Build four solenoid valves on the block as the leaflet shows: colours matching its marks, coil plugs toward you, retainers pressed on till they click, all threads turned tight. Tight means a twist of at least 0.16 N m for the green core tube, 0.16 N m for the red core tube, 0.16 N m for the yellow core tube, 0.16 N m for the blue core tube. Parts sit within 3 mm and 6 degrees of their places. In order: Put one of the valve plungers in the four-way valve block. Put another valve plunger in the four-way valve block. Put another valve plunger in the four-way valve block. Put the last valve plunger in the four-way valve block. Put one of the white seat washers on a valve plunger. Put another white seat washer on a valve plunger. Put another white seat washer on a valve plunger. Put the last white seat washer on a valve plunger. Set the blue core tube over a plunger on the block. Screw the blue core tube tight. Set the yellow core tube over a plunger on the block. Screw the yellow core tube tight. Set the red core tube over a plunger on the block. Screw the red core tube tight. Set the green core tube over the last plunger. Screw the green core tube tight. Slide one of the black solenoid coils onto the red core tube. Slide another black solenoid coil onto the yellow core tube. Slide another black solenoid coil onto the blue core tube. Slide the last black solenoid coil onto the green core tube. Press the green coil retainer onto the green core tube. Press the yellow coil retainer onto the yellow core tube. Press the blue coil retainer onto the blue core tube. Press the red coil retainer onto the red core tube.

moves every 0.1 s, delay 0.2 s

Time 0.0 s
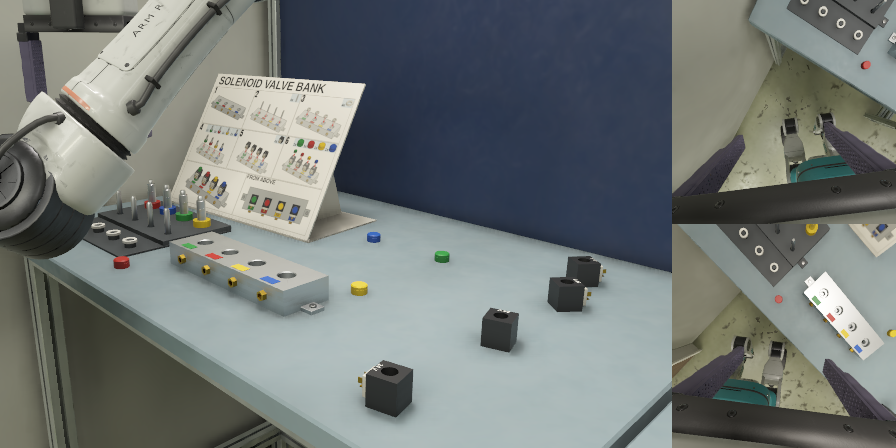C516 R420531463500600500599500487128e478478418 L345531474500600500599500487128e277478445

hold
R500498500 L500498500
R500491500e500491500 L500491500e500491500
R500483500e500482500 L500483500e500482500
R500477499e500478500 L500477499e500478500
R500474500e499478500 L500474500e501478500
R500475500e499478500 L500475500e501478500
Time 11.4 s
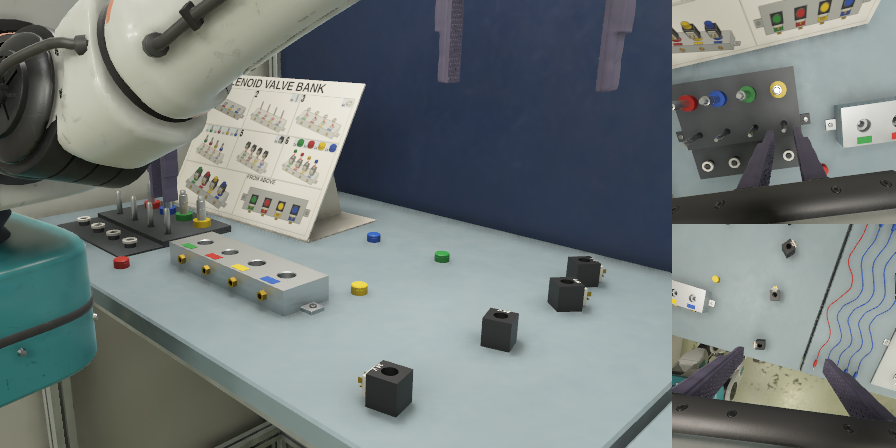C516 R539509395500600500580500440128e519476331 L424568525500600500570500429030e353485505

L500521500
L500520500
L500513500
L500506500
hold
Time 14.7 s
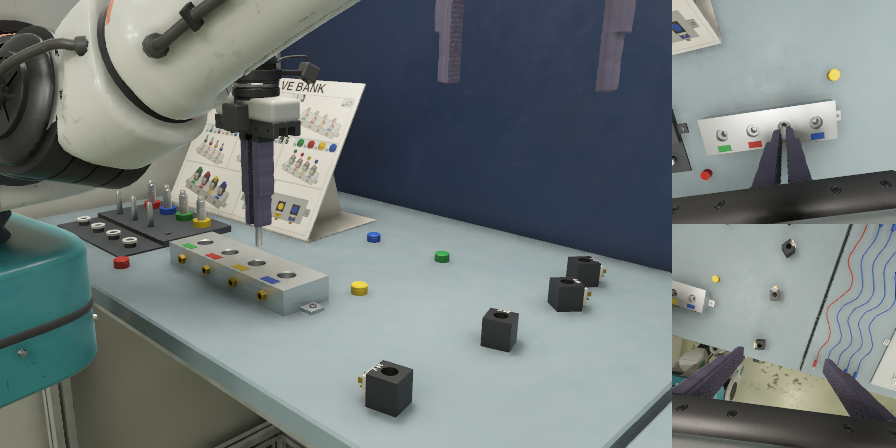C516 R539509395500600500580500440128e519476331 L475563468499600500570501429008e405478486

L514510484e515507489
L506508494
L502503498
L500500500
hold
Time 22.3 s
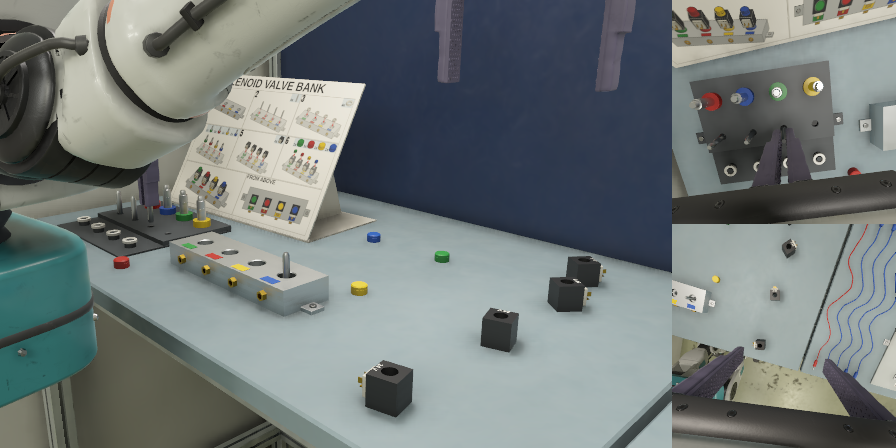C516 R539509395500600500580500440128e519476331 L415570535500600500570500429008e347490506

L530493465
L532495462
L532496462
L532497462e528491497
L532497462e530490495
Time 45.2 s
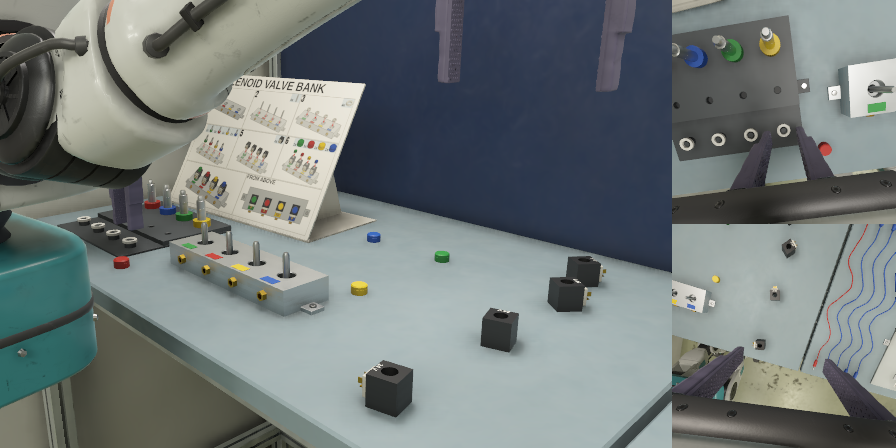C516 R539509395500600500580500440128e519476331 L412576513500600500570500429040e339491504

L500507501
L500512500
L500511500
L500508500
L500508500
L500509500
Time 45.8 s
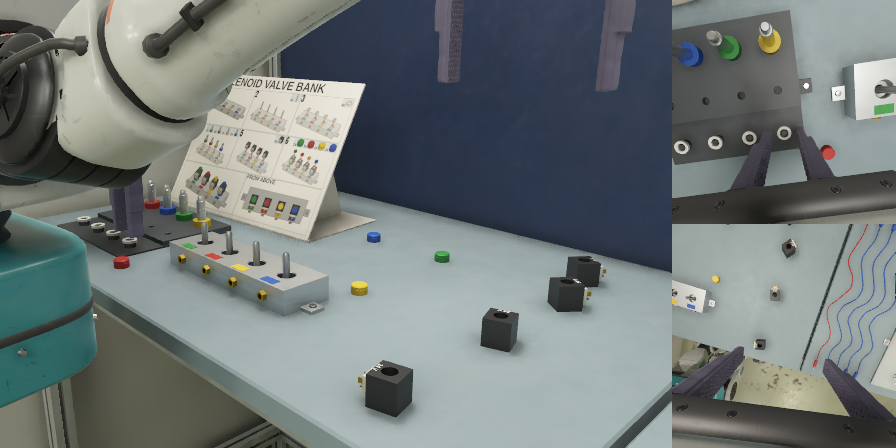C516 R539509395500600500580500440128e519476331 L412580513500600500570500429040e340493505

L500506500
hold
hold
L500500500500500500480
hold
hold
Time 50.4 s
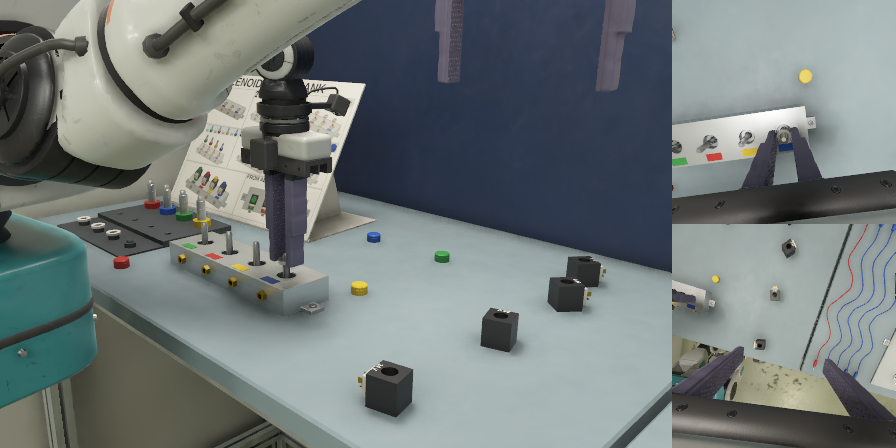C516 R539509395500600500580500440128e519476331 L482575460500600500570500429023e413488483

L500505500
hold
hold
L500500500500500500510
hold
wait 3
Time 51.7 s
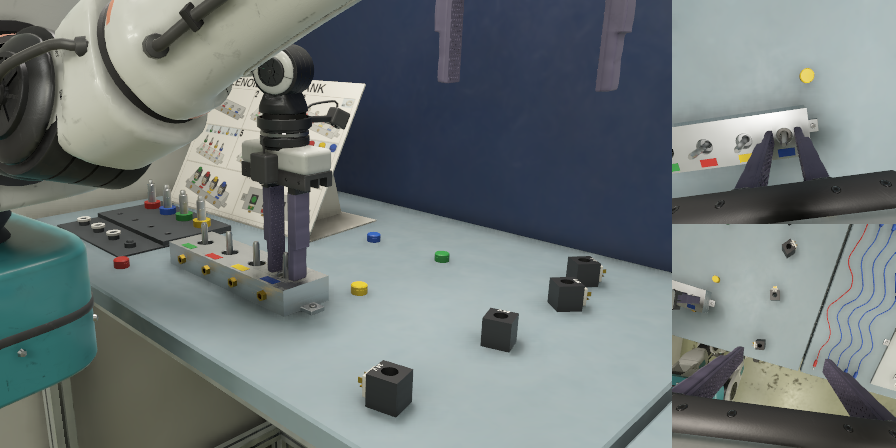C516 R539509395500600500580500440128e519476331 L482577460500600500570500429033e414489483

L489467509e484481506
L477482518e476487515
L468492527e467490523
L461497531e461493526
L459500533e458496525
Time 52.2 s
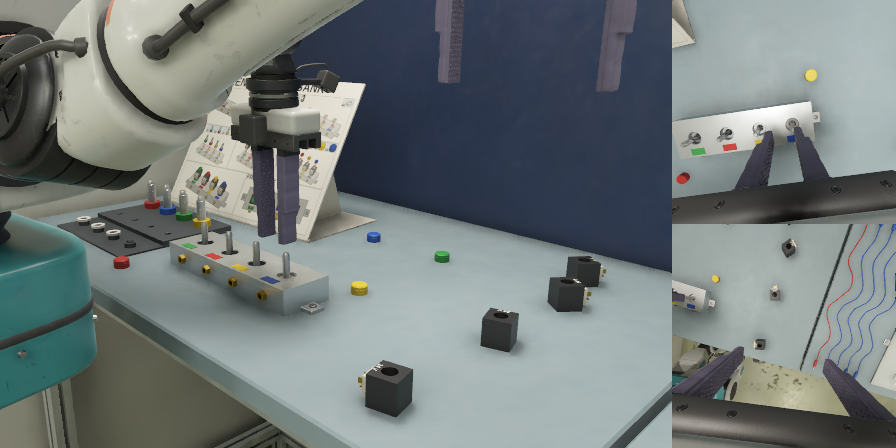C516 R539509395500600500580500440128e519476331 L475564465501600500570500429038e403481489

L458502534e457498522
L458503534e457500519
L458503533e457502516
L458503533e456503513
L458504534e456505511
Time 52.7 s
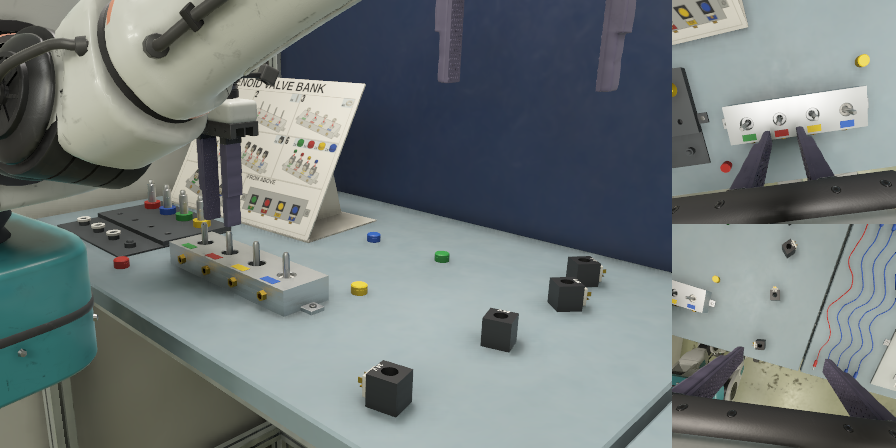C516 R539509395500600500580500440128e519476331 L453565483501600500570499429040e378480500

L459504533e456506508
L459504533e457507505
L459504533e458509503
L458505533e459510501
L458506534e460513499
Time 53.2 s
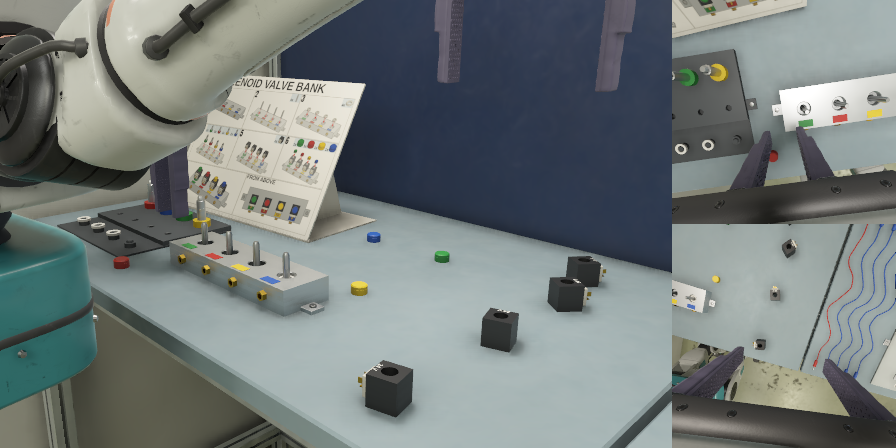C516 R539509395500600500580500440128e519476331 L430567501501600500570499429040e354484504

L459507534e461512496
L460509533
L462511531
L472515521
L485516512
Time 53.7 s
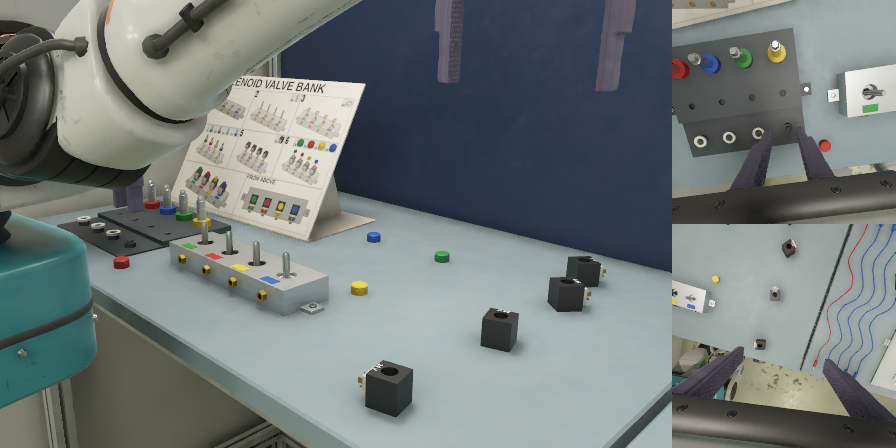C516 R539509395500600500580500440128e519476331 L407571519501600500570499429040e333491502

L495511505
hold
L500500500
hold
L500501500
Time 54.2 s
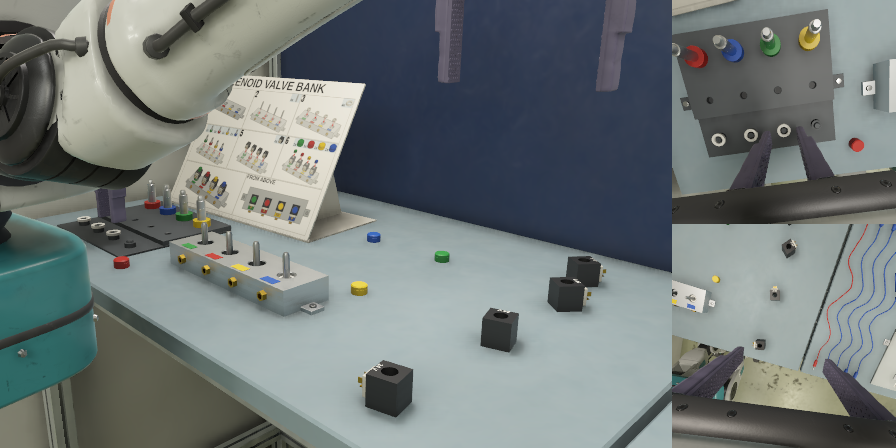C516 R539509395500600500580500440128e519476331 L401576524500600500570500429040e331494502

L500506500
L500512500
L500512500
L500508500
L500508500
L500509500
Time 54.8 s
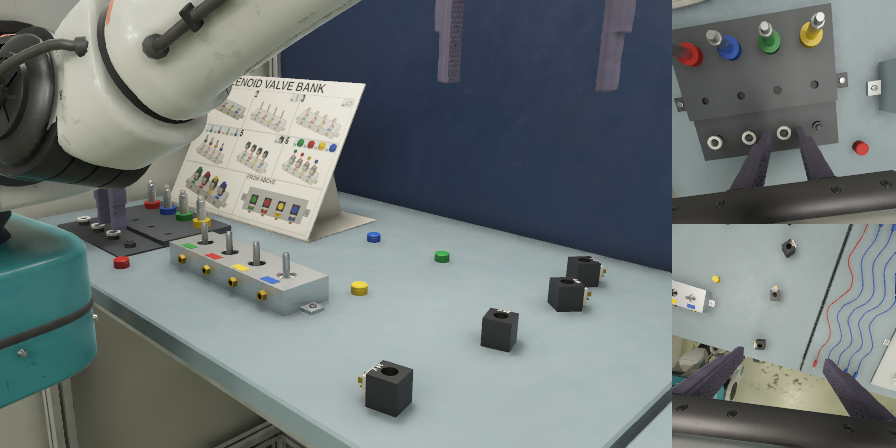C516 R539509395500600500580500440128e519476331 L401580524500600500570500429040e331496502

L500507500
hold
hold
L500499500500500500479
hold
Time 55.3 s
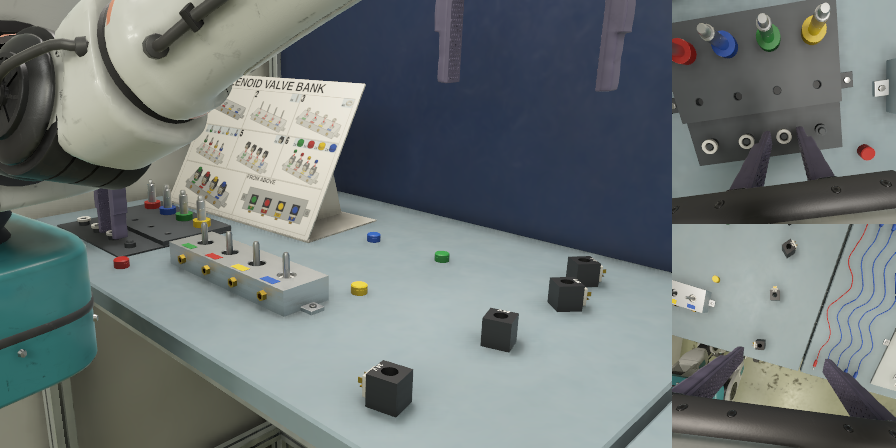C516 R539509395500600500580500440128e519476331 L401583523500600500570500429040e331497503

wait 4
L500500500500500500495
hold
hold
L500488500
L502476499
L509473493
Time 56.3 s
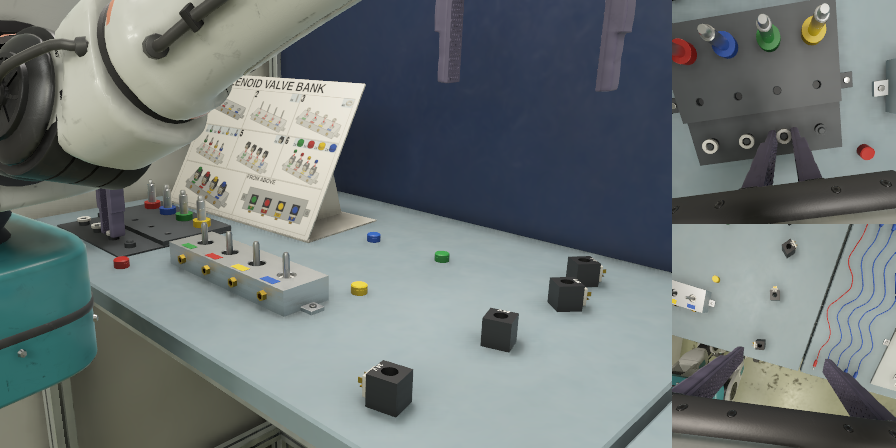C516 R539509395500600500580500440128e519476331 L401583523500600500570500429023e331496502

L517476486
L528481479
L536486473e531484505
L539491469e537485505
L540492469e537486503
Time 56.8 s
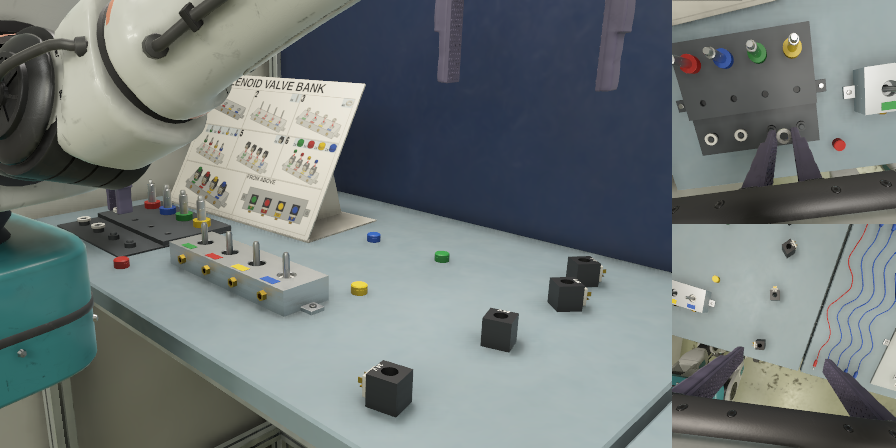C516 R539509395500600500580500440128e519476331 L410570517500600500570500429023e340490504

L541493469
L541493470
L540494469
L540495469e541491495
L540495469e542491492
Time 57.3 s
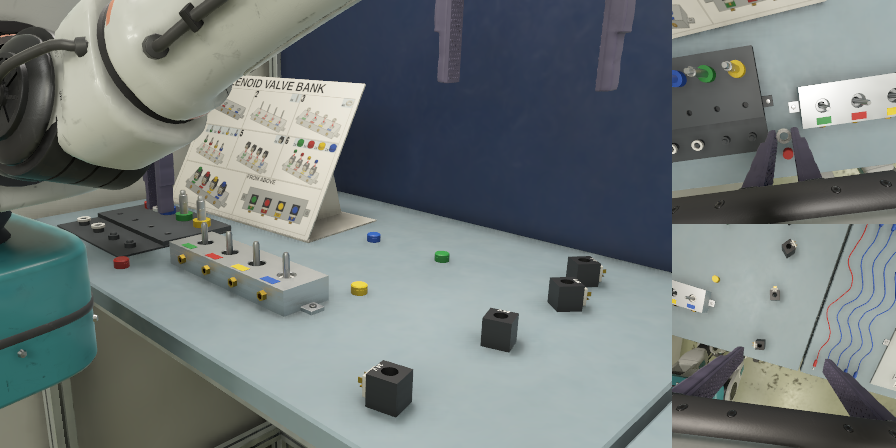C516 R539509395500600500580500440128e519476331 L433566500499600500570501429023e362484504

L541495469e542494490
L541496469e542497488
L541496470e542498485
L540498470e541500483
L538501470e539503482
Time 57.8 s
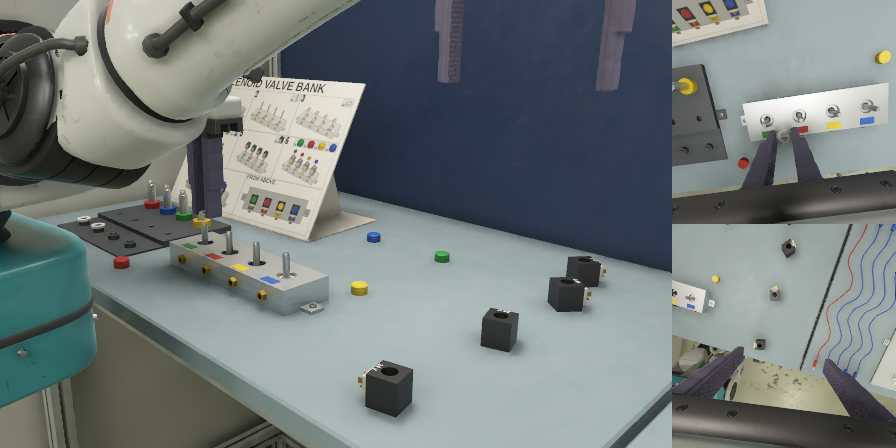C516 R539509395500600500580500440128e519476331 L455563483499600500570501429023e386481498

L529505478e529504486
L518509487
L508507495
R500500500
hold
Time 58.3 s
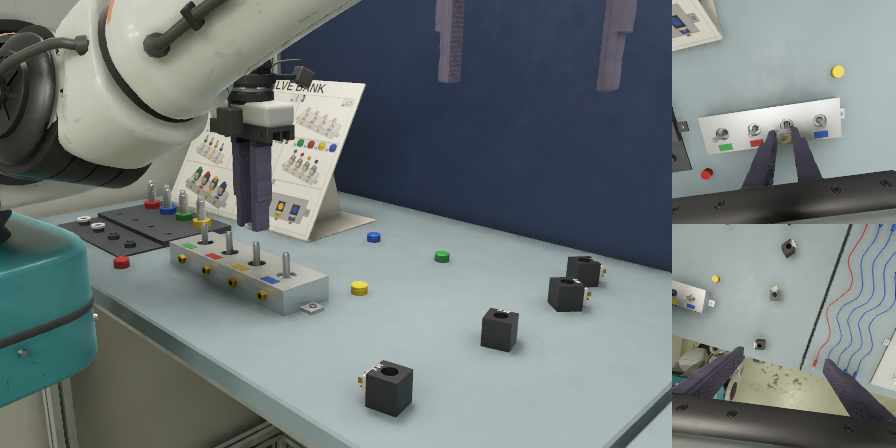C516 R539509395500600500580500440128e519476331 L470566471499600500570500429023e400483492

hold
L500504500
L500508499
L499513499
L499516500
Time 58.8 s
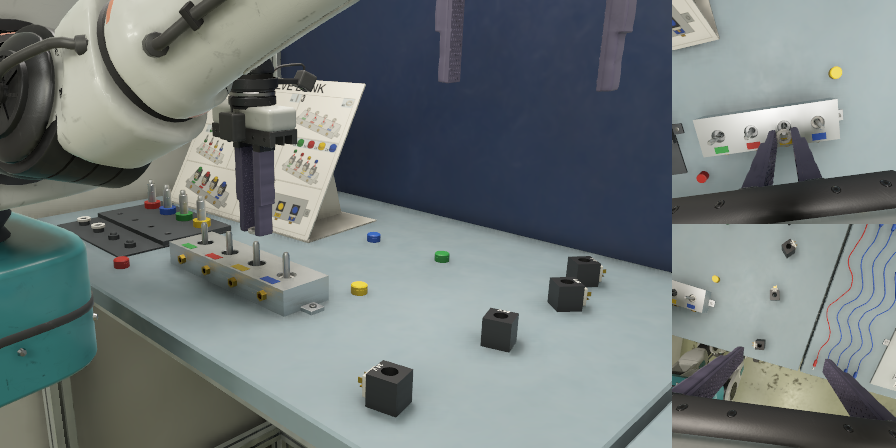C516 R539509395500600500580500440128e519476331 L471567472500600500570500429023e400484492

L500517500
L500516500
L500513500
L500509500
L500505500
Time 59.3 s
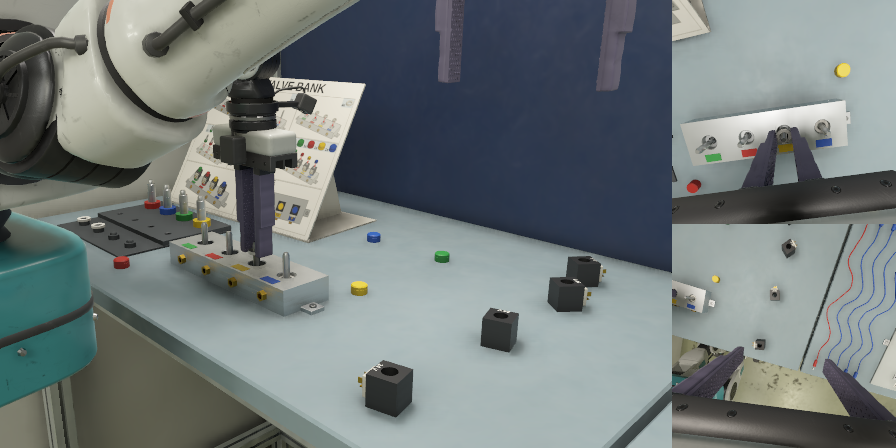C516 R539509395500600500580500440128e519476331 L470575471500600500570500429023e401488493

hold
hold
hold
L500500500500500500510
hold
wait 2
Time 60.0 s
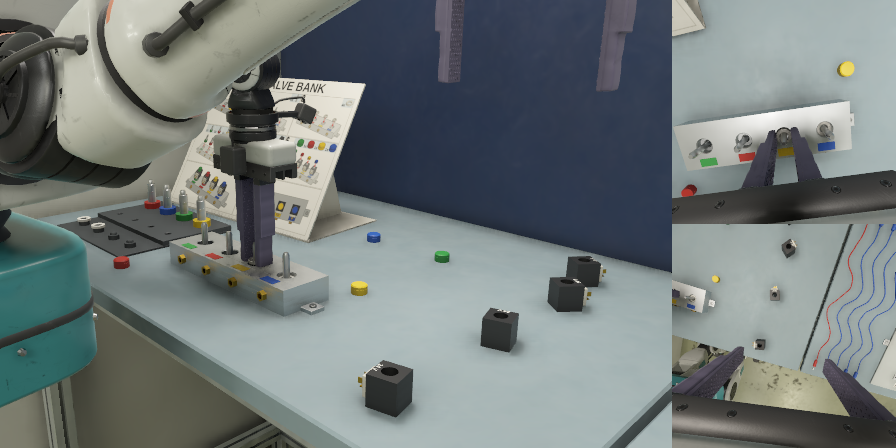C516 R539509395500600500580500440128e519476331 L470577471500600500570500429023e402488493

hold
hold
L500480500e497488497
L498463501500500500507e492480497
L489467509e483482503
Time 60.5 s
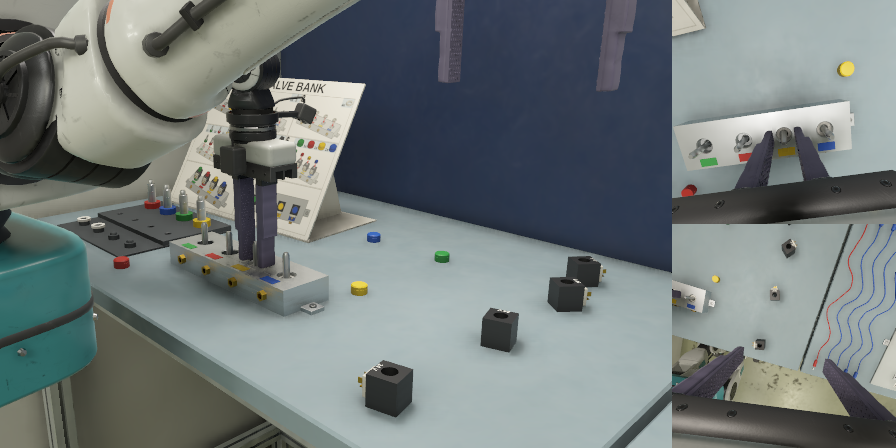C516 R539509395500600500580500440128e519476331 L470576471500600500570500429033e401487493

L478481518
L468492526
L462498531
L459501533e456499516
L458501533e456500513
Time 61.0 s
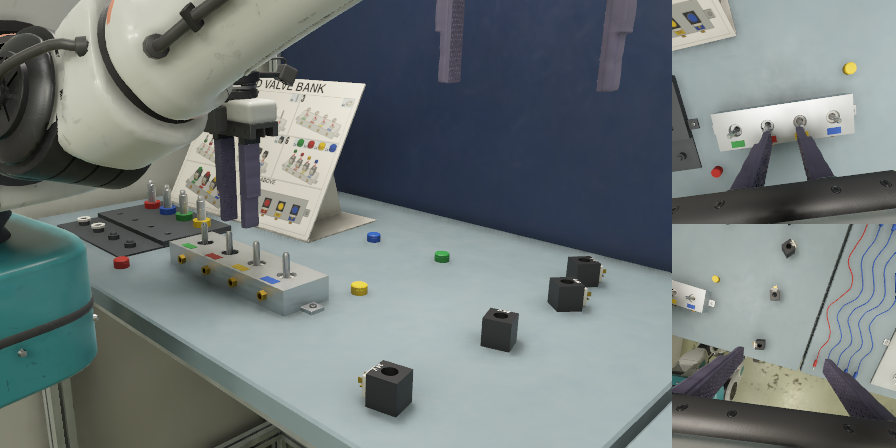C516 R539509395500600500580500440128e519476331 L460564480500600500570500429040e385481499

L459502533e456503511
L459503533e457505509
L459504533e457508507
L459504533e458508504
L459504533e459508501
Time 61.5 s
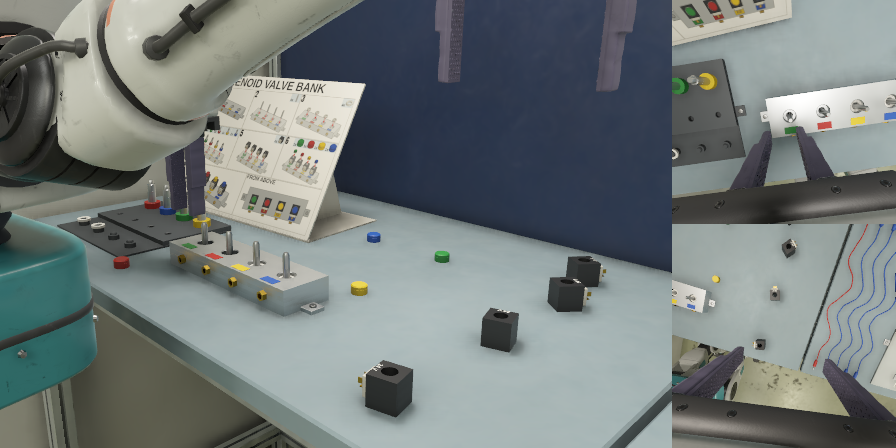C516 R539509395500600500580500440128e519476331 L437565498501600500570499429040e360484504

L459504532e461510499
L459504532e462511497
L459504533e465511495
L459505533e467512494
L459507533e469512493
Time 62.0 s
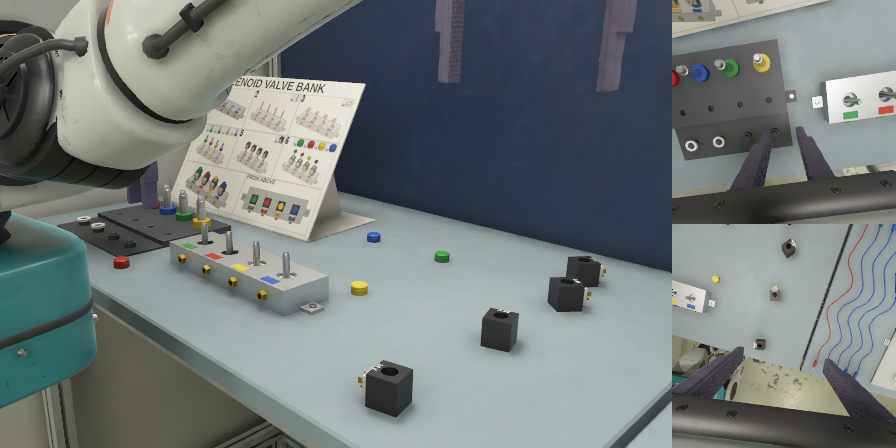C516 R539509395500600500580500440128e519476331 L414567515501600500570499429040e339489503

L460510533
L463512531
L473515521
L485516511
L494510505
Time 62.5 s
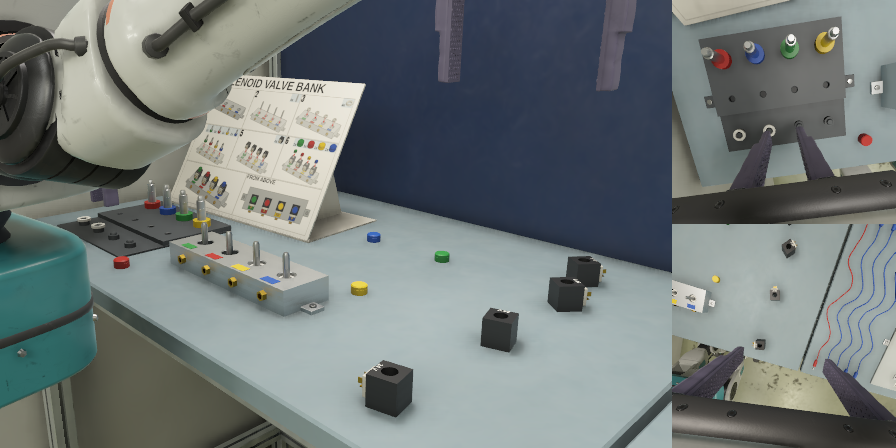C516 R539509395500600500580500440128e519476331 L393572532501600500570499429040e325497500

hold
hold
hold
L501507500
L501513500
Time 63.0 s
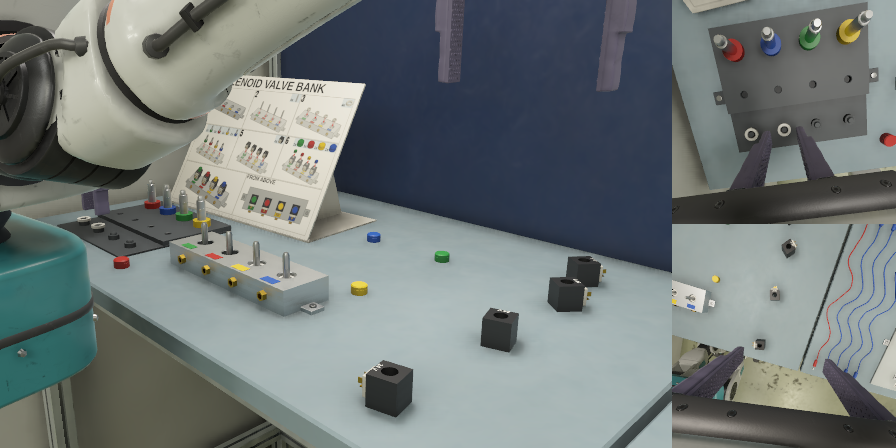C516 R539509395500600500580500440128e519476331 L390576534500600500570500429040e324498500

L501512499
L501508500
L500508500
L500509500
L500507500e500506501
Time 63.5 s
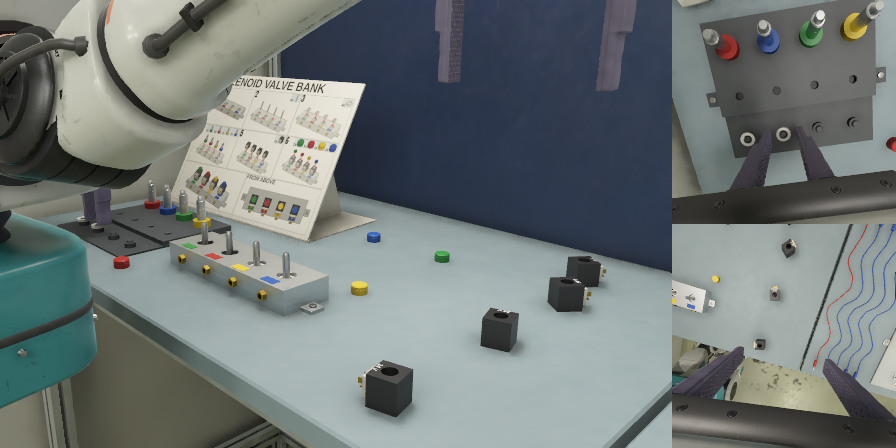C516 R539509395500600500580500440128e519476331 L391582534500600500570500429040e325499500

hold
hold
L500499500500500500479
hold
L500500500
hold
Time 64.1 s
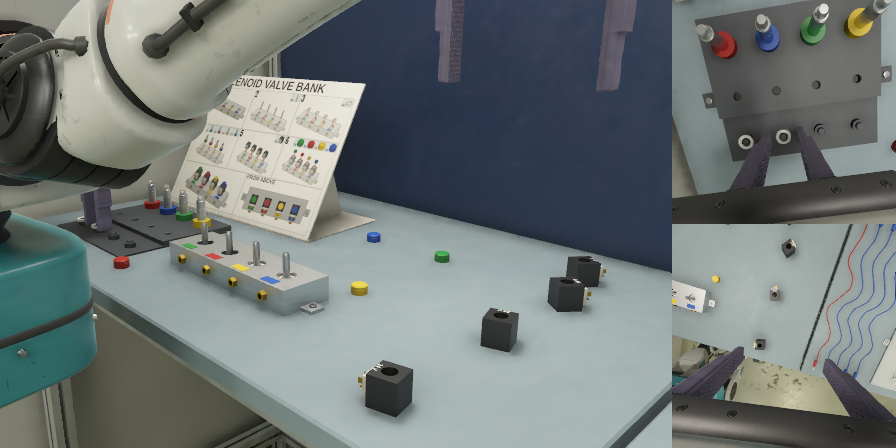C516 R539509395500600500580500440128e519476331 L391583534500600500570500429040e325501500

hold
hold
L500488500500500500495
L501477499
L509475492
L520479485
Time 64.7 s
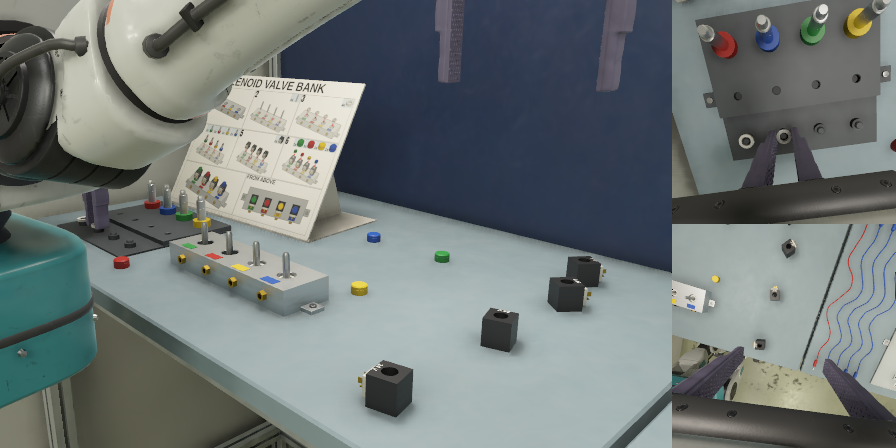C516 R539509395500600500580500440128e519476331 L391580534500600500570500429023e325500500

L530485478
L537488473e523487507
L539491470e528485507
L539492470
L539493470
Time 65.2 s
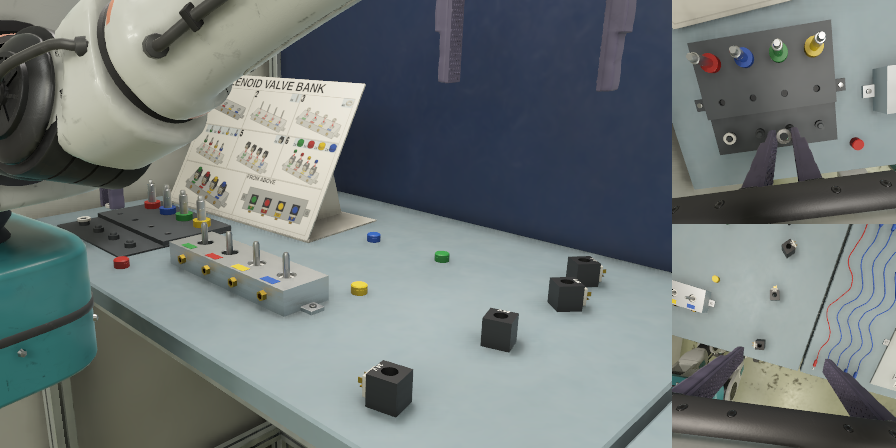C516 R539509395500600500580500440128e519476331 L405570524500600501570501429023e335493503

L539493470
L539493470e536489503
L539493470e537487500
L539493471
L539494471
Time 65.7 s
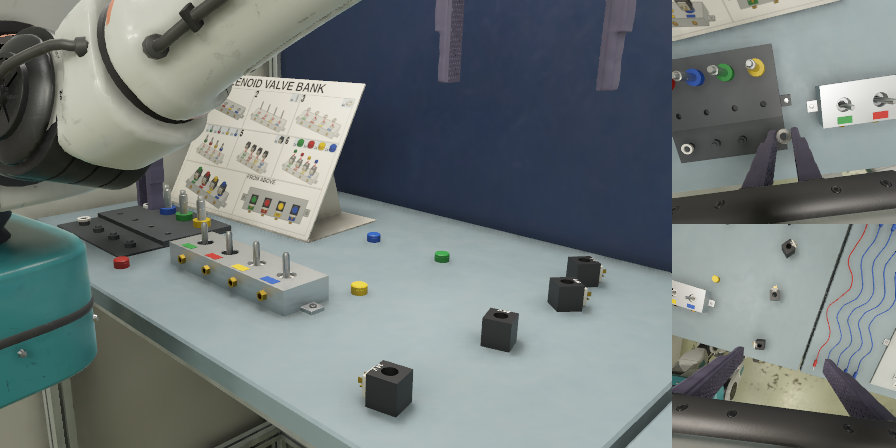C516 R539509395500600500580500440128e519476331 L426567507499600500570501429023e355487505

L540495471
L540495470e541493492
L539497470e541494490
L537499472e539496488
L528505479e529502491
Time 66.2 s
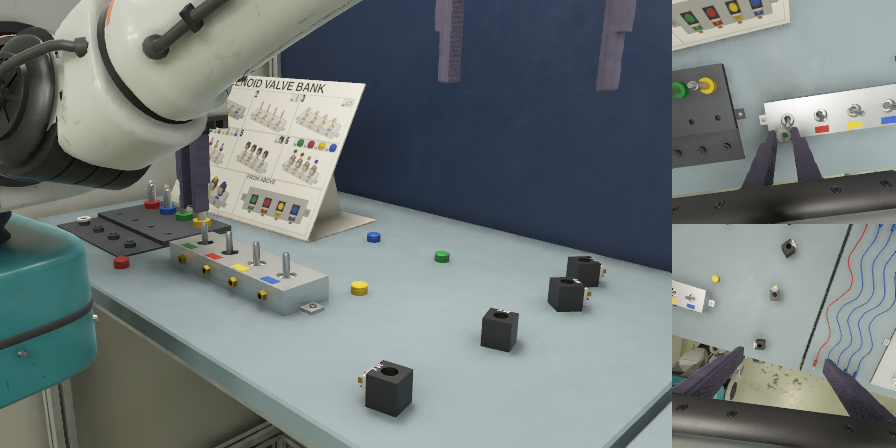C516 R539509395500600500580500440128e519476331 L448563491499600500570501429023e378484502

L518508487
L508506494
hold
hold
hold
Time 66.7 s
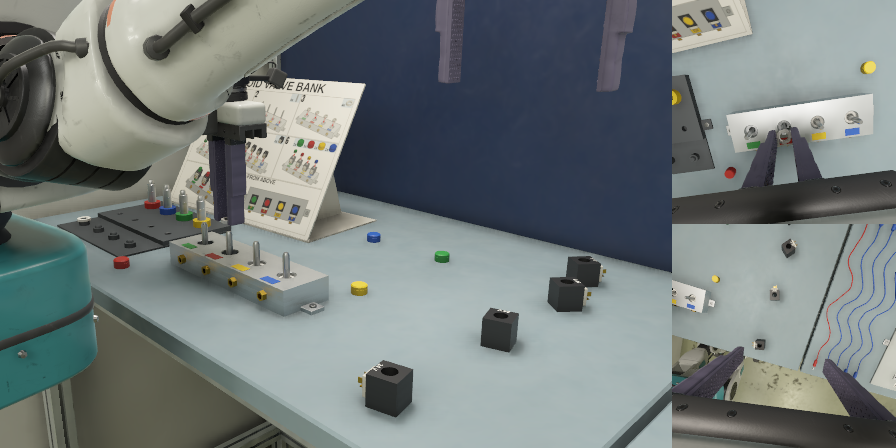C516 R539509395500600500580500440128e519476331 L459566483500600500570500429023e387485499

L500504501
L499509501
L499513500
L500515500
L500517500
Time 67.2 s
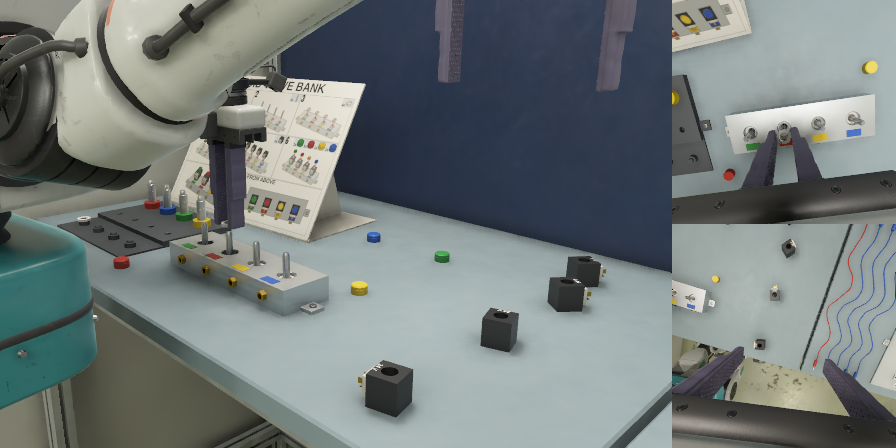C516 R539509395500600500580500440128e519476331 L459568483500600500570500429023e387487500

L500517500
L500513500
L500509500
L500505500
hold
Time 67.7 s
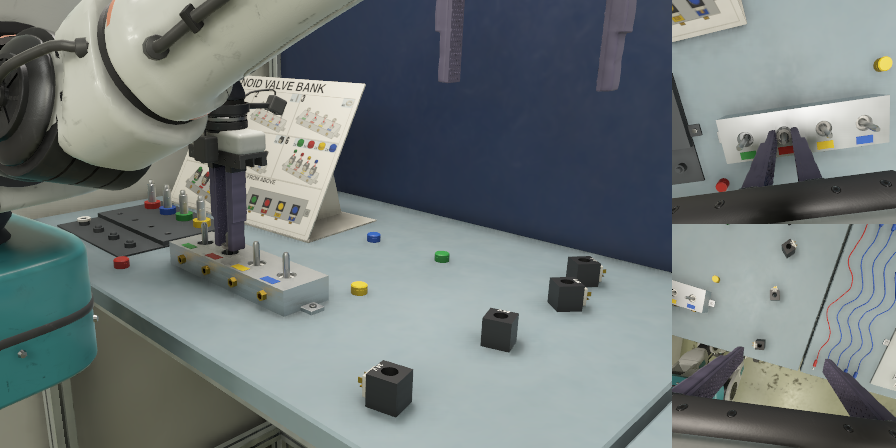C516 R539509395500600500580500440128e519476331 L459576483500600500570500429023e388490501

hold
hold
L500499500500500500510
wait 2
L500500500
hold
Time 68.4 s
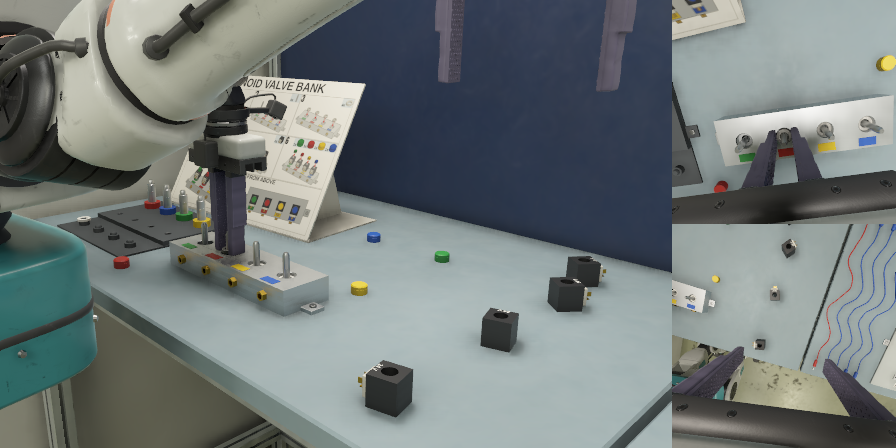C516 R539509395500600500580500440128e519476331 L459577483500600500570500429033e388491501

hold
hold
hold
L500481500e497487497
L498464501500500500507
L490467508
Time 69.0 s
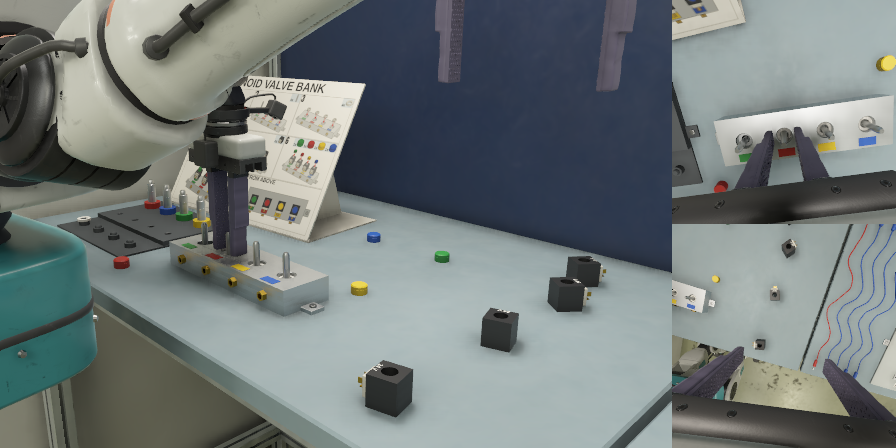C516 R539509395500600500580500440128e519476331 L459574483500600500570500429033e388489500

L478482517
L469493525
L462499530e459500510
L460502532
L460503532
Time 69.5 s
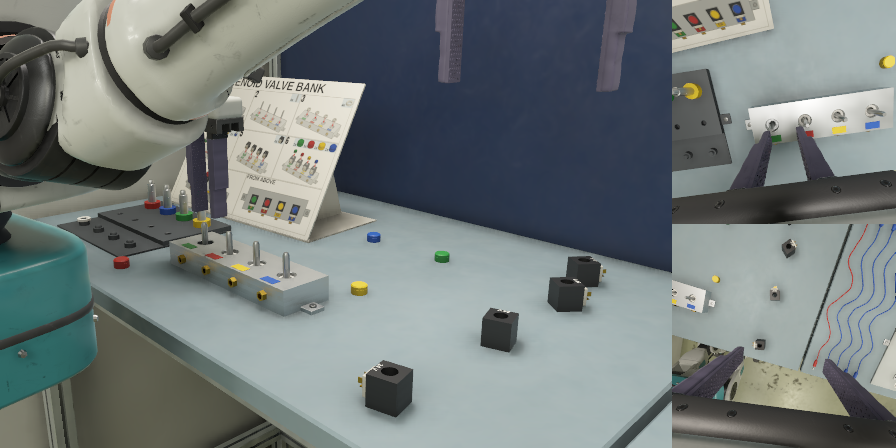C516 R539509395500600500580500440128e519476331 L446565493500600500570500429040e372485504

L460504532
L459504532e460505501
L459504532
L461504532
L460505532
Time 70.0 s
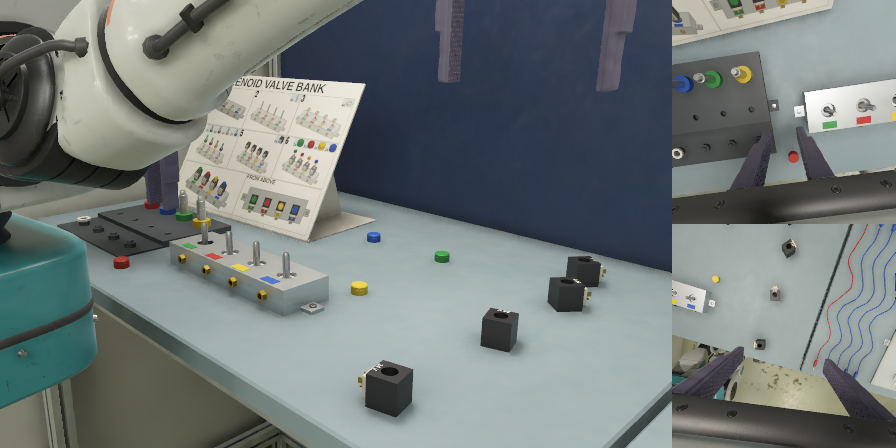C516 R539509395500600500580500440128e519476331 L424566511501600500570500429040e349489505

L460505532
L460506531e469508493
L460506532
L460505532
L460507532
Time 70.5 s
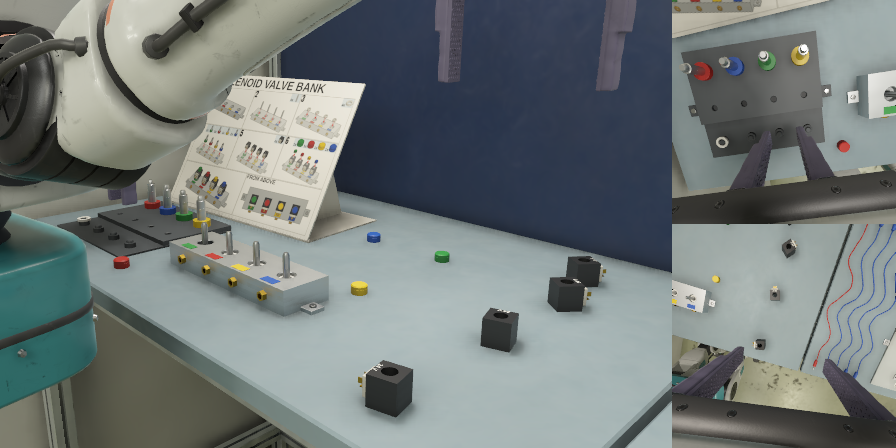C516 R539509395500600500580500440128e519476331 L402569528501600500570499429040e331495502

L461508532
L463510530
L472511522e491504496
L483512513
L493507506
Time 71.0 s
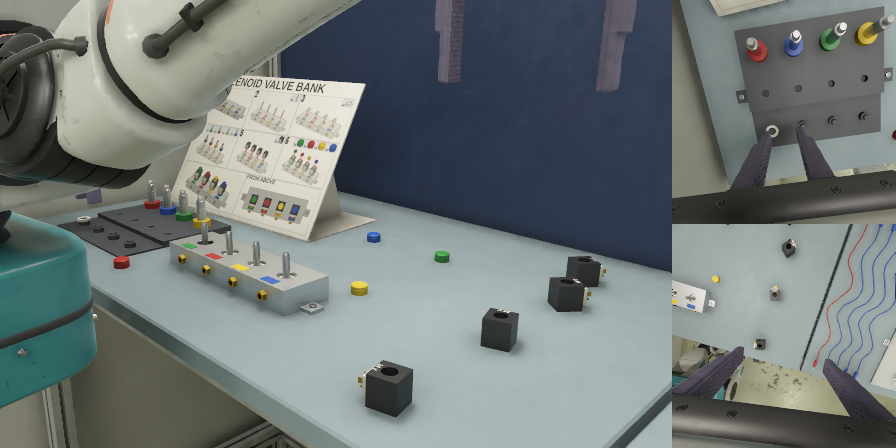C516 R539509395500600500580500440128e519476331 L382574543500600499570499429040e322500499

L498503502
hold
hold
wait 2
L501506500
L501512500
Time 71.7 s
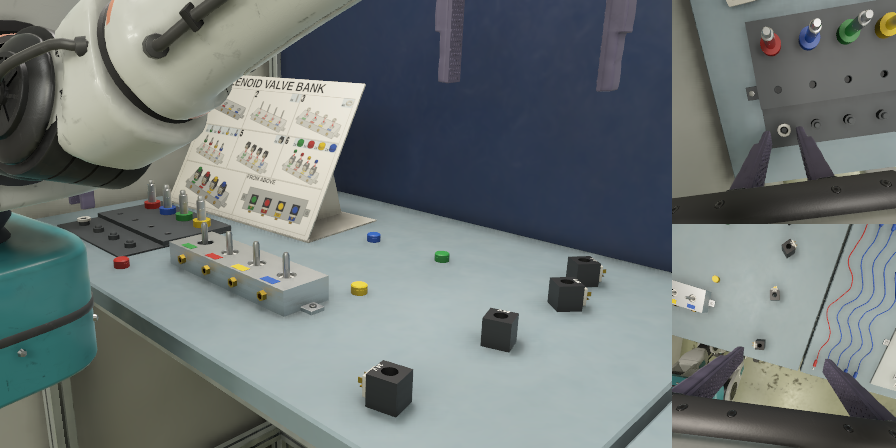C516 R539509395500600500580500440128e519476331 L380576545500600500570500429040e321500498

L500512500
L500508500
L500508500
L500510499
L500507499
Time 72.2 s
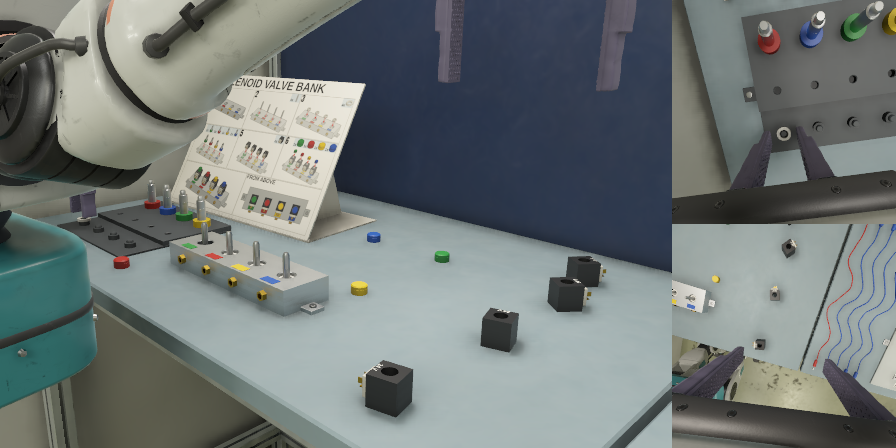C516 R539509395500600500580500440128e519476331 L380581545500600500570500429040e322502499

L500502500
hold
L500500500500499500479
hold
L500500500500500500500
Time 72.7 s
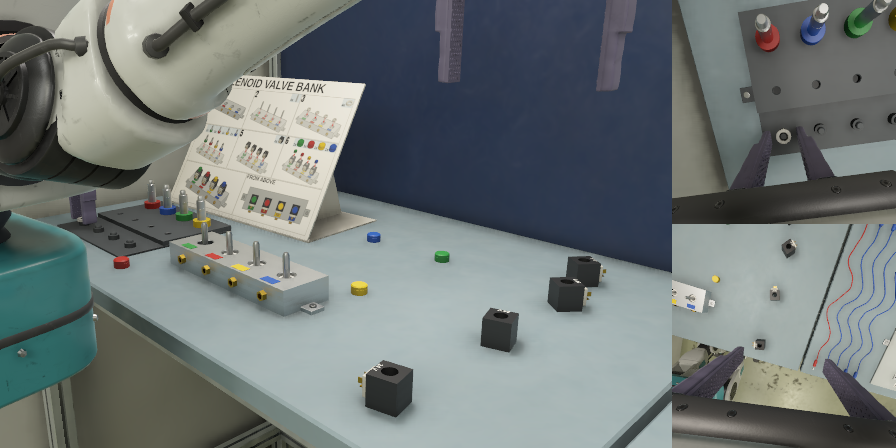C516 R539509395500600500580500440128e519476331 L380583545500600500570500429040e322502499

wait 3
L500500500500500500495
hold
hold
L500488500
L502476499
L511474491
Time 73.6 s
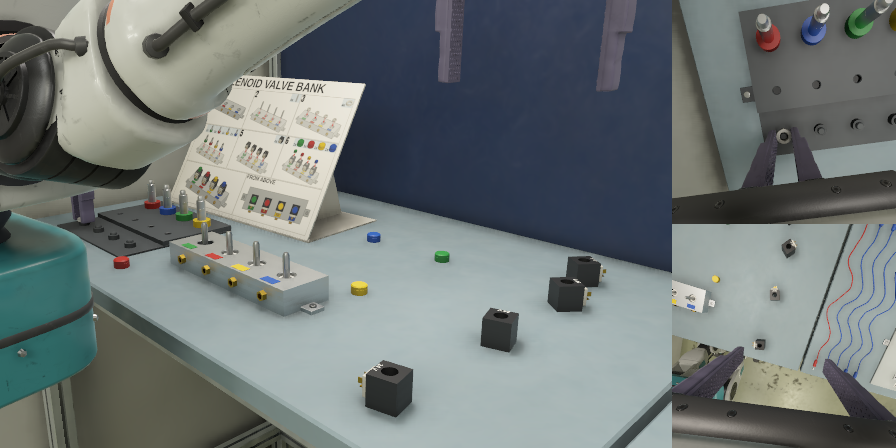C516 R539509395500600500580500440128e519476331 L380583545500600500570500429023e322502499

L522479482
L534484475e514487505
L541488470e520486507
L544490468e524487508
L544491467e527488508
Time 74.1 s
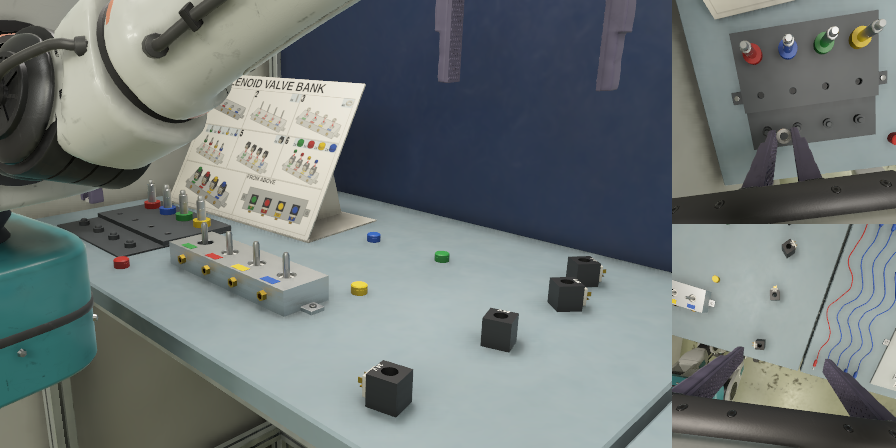C516 R539509395500600500580500440128e519476331 L391571536500600501570501429023e327497501

L544491467e528487507
L543492467
L544493466
L544493466
L544493467e540488501
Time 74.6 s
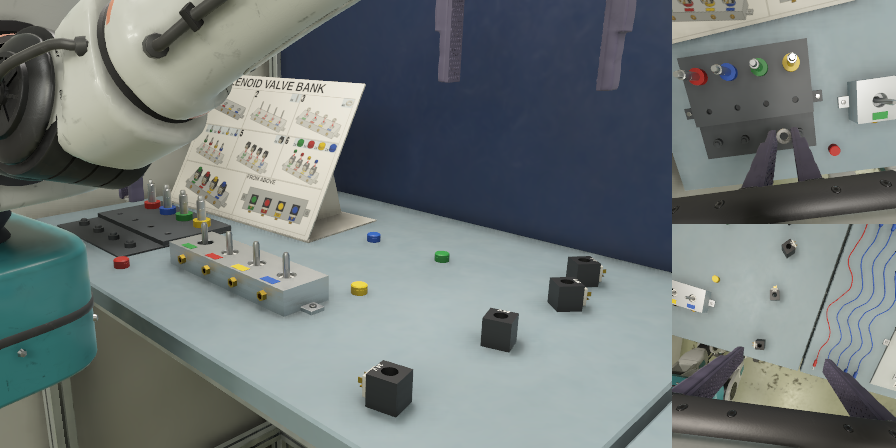C516 R539509395500600500580500440128e519476331 L416566519499600501570501429023e345490505

L544494467e542488499
L544495467e543491497
L542499468e542494495
L532504476
L520508485
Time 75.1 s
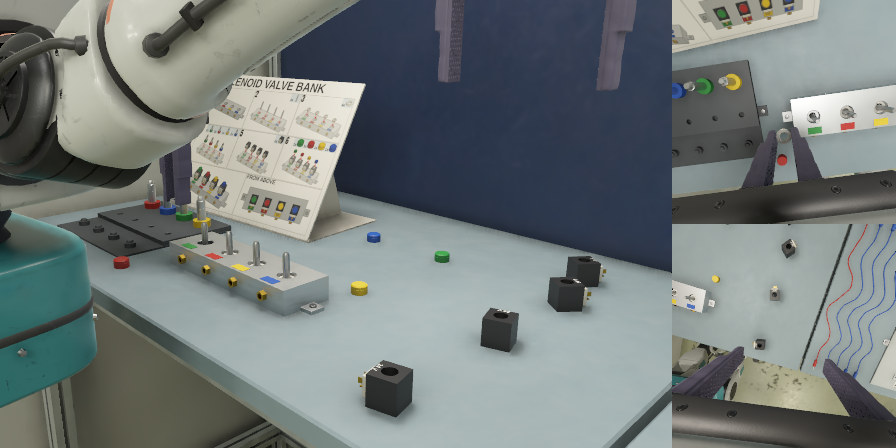C516 R539509395500600500580500440128e519476331 L440563501499600500570501429023e368485504

L509507494
hold
hold
hold
L500504500
